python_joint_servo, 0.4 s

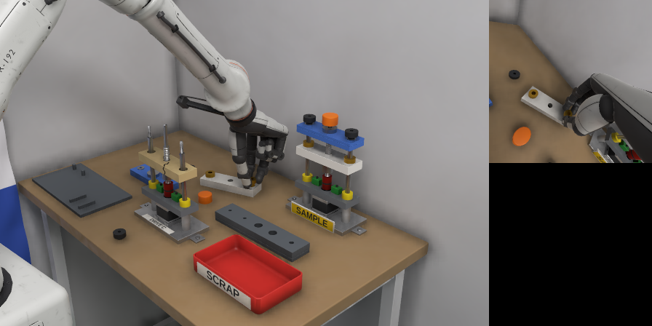R joints -1 40 95 38 13 -55, 760 60 39, 0 0 -100, 97 24 0, 11, tips 21 50 176, 34 82 178, 8 83 178, -14 61 80, -31 59 72. Torso joints 531. Base. Camera -166 -754 651, 67 61 -42, 66 -75 -1
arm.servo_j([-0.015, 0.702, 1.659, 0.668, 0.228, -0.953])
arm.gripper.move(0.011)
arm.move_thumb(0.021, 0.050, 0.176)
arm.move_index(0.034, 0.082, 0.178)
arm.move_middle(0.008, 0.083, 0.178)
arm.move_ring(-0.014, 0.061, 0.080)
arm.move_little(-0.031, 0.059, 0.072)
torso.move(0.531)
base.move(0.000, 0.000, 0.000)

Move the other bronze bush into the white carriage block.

arm.servo_j([-0.015, 0.703, 1.659, 0.663, 0.227, -0.949])
arm.gripper.move(0.010)
arm.move_thumb(0.022, 0.050, 0.176)
arm.move_index(0.034, 0.083, 0.178)
arm.move_middle(0.008, 0.084, 0.178)
arm.move_ring(-0.014, 0.061, 0.079)
arm.move_little(-0.030, 0.059, 0.073)
